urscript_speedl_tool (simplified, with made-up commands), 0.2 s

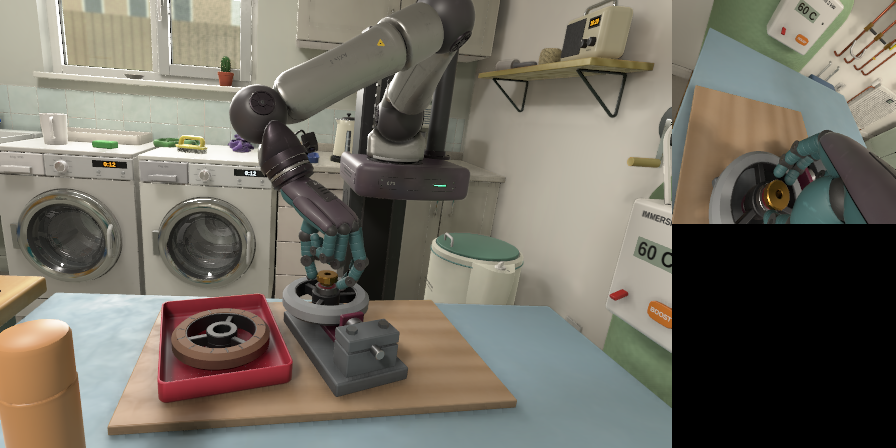R 6 231 547, -1 100 -1, 92 1 -40, 34, tips 15 22 124, 24 71 125, 6 71 125, -10 40 66, -21 39 58. Camera 330, 2 28 96, 100 -7 0

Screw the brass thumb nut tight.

speedl(in_tool([0.001, -0.002, 0.005, 0.02, 0.01, -2.00]), a=5)
rq_move(166)
set_thumb([0.000, 0.000, 0.000])
set_index([0.000, 0.000, 0.000])
set_middle([0.000, 0.000, 0.000])
set_ring([0.000, 0.000, 0.000])
set_little([-0.004, -0.001, 0.006])
